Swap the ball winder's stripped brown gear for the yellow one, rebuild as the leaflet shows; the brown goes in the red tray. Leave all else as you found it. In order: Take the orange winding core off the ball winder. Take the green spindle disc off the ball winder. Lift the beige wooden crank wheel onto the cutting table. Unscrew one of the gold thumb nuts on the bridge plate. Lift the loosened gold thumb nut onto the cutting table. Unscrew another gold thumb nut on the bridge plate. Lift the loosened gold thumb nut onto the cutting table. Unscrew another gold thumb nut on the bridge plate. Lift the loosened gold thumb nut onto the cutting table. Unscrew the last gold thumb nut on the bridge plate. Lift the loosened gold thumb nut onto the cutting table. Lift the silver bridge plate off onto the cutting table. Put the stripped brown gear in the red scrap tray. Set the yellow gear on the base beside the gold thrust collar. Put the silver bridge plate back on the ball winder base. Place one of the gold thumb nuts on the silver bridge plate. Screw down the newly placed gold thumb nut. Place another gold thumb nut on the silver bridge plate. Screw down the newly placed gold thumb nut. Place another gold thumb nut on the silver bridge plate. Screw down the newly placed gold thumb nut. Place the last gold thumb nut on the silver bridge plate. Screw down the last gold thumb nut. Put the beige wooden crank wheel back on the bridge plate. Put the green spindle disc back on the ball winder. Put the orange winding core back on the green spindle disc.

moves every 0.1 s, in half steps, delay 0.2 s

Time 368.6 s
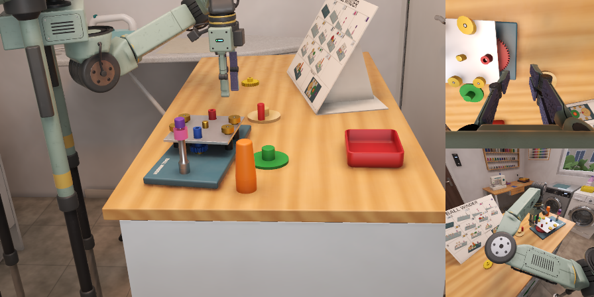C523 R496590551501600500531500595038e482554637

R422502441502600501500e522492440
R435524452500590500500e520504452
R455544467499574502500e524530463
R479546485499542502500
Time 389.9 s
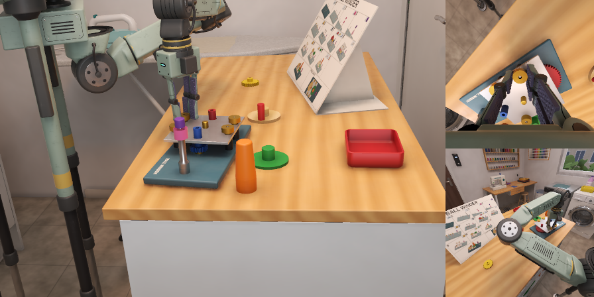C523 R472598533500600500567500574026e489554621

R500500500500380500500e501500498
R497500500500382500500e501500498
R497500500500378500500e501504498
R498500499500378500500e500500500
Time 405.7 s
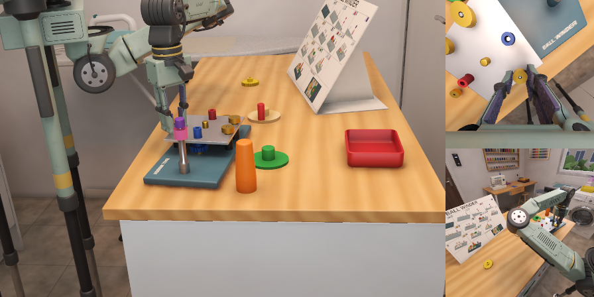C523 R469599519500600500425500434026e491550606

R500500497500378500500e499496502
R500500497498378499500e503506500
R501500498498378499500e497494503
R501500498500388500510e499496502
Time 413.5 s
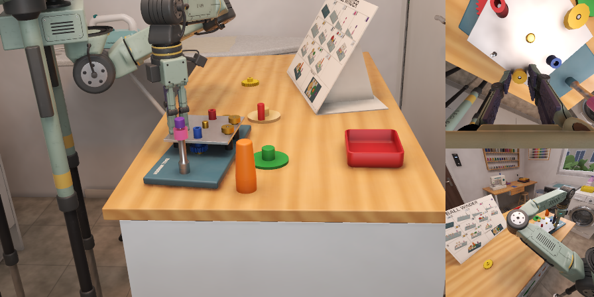C523 R469598519500600500534500406033e493554605

R500500500501622498500e500500497
R498500499500620500500e497492503
R500500500500618500500e499496502
R500500500500620500500e499496502
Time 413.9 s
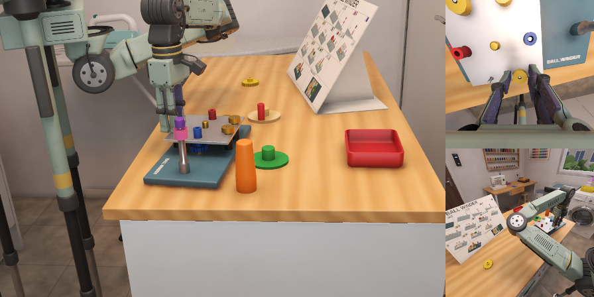C523 R469598519500600500447500415033e494558603

R500500500500620500500e500500500
R500500500500622500500e500500500
R500500500500622500500e500500500
R500500500500620500500e501504498
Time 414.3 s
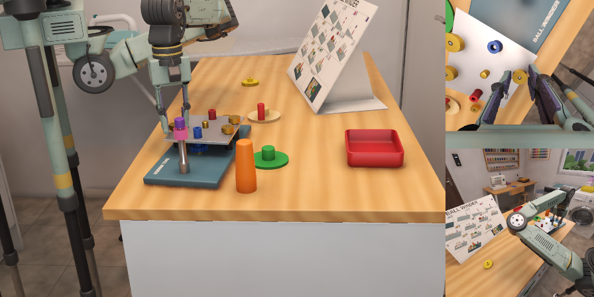C523 R469598519500600500401500487033e494557604

R500500500500620500500e500500500
R500500500500620500500e501504498
R500500500500622500500e500500500
R500500500500620500500e500500500
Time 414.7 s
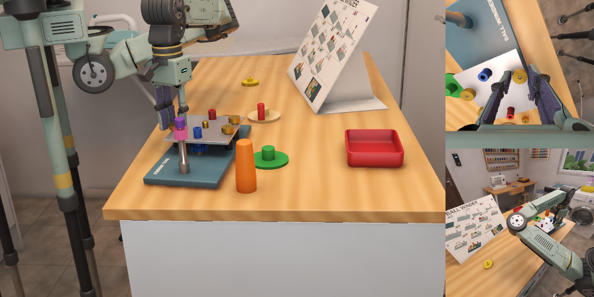C523 R469598519500600500427500569033e494558603

R500500500500620500500e502502501
R500500500500620500500e499496502
R500500500500622500500e501504498
R500500500500622500500e500500500
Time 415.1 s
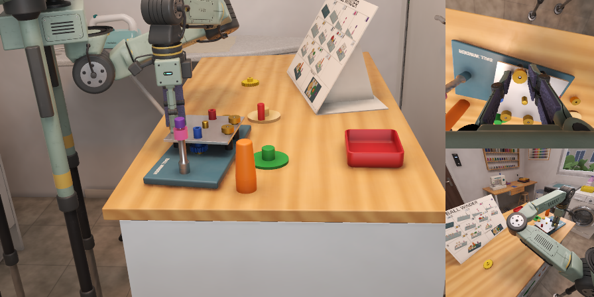C523 R469598519500600500508500600033e494558603

R500500500500620500500e500500500
R500500500500620500500e500498500
R498500499500614500486
R500500500500572500500
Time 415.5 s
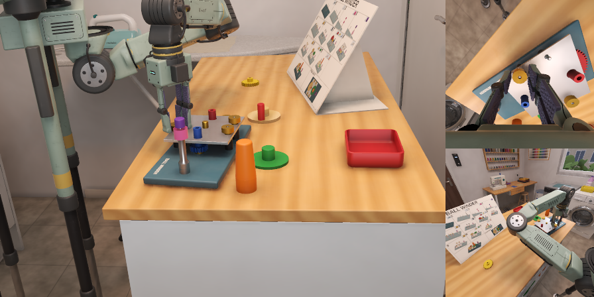C523 R469598519500600500583500556033e494558603

R500500500500526500500
hold
R500500500
hold
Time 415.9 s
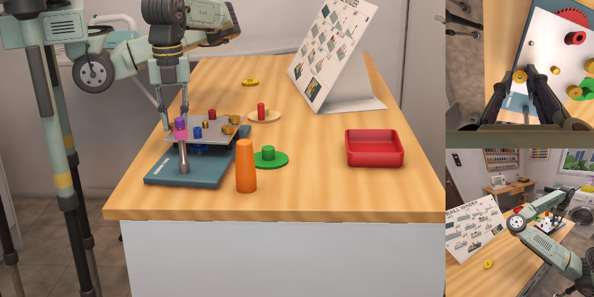C523 R469598519500600500600500505026e495561602

R500500500498492499492
R500500500500450500500
R500500500500406500500
R500500500500384500500e477442517
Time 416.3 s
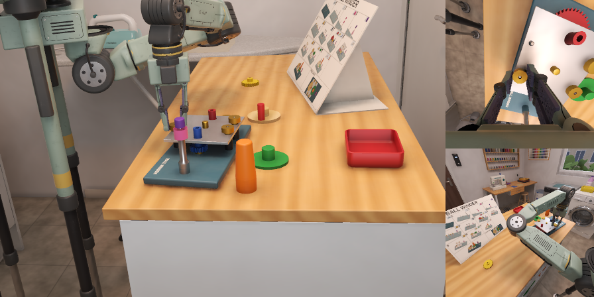C523 R469598519500600500600500507026e495561602

R500500500500380500500
R500500500500380500500e488472508
R500500500500378500500e495488503
R500500500500378500500e497494500
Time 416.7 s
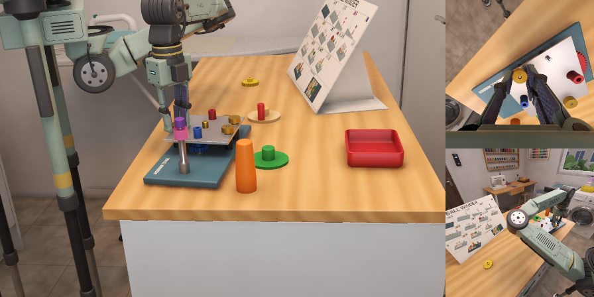C523 R469598519500600500566500575026e491550606

R500500500500378500500e501504498
R500500500500378500500e504510498
R498500499500380500500e500500500
R498500499499380502500e500500500
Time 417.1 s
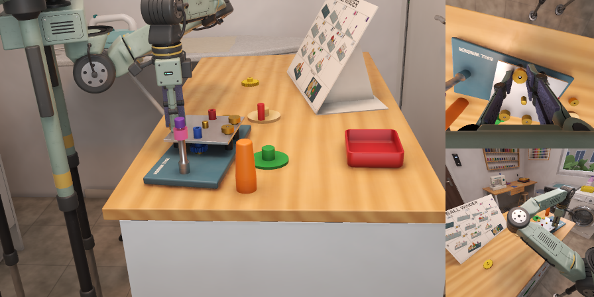C523 R469598519500600500483500598026e491549606

R498500499499380502500e500500500
R498500499500380500500e500500500
R498500499500380500500e500500500
R498500499499380502500e499498502
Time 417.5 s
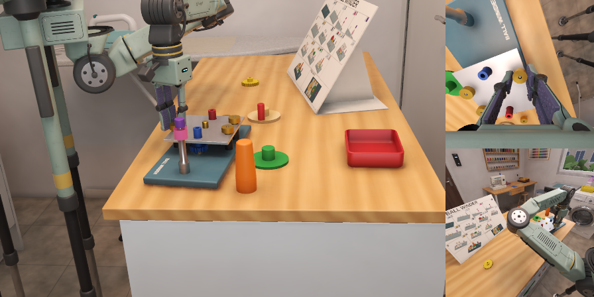C523 R469598519500600500413500548026e491549606

R498500499499382502500e502502501
R498500499500378500500e506510500
R498500499500378500500e499498502
R500500497498378499500e499498502
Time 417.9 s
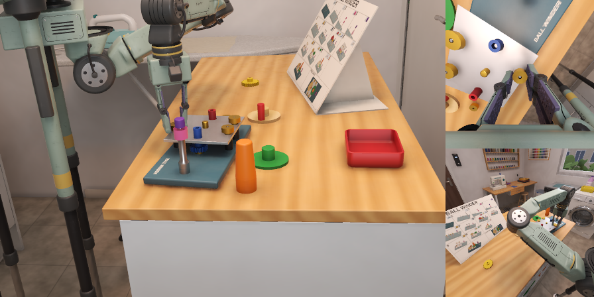C523 R469598519500600500407500463026e490549606

R500500497498382499500e503506500
R501500498500378500500e500498503
R501500498499380502500e500500500
R501500498498378499500e497494503
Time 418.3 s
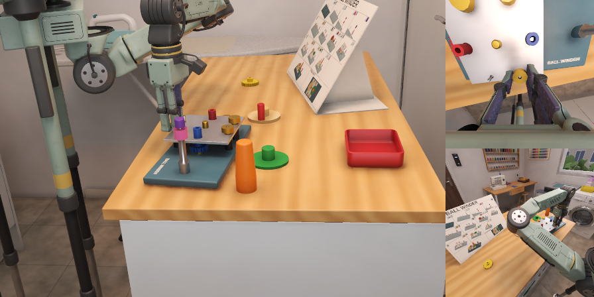C523 R468598519500600500471500404026e491550606

R501500498500386500510e500500500
R501500498500428500507
R501500498498474499500e502502501
hold
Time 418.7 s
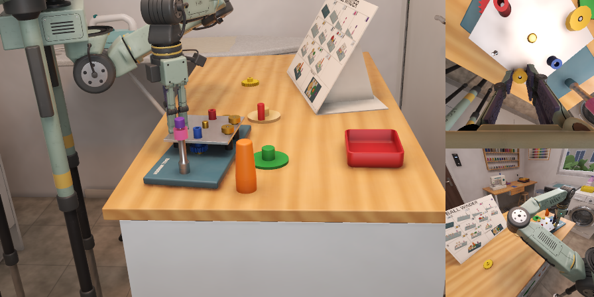C523 R468598519500600500555500416026e490549606

hold
hold
R499500502500508500500
R499500502500550500500
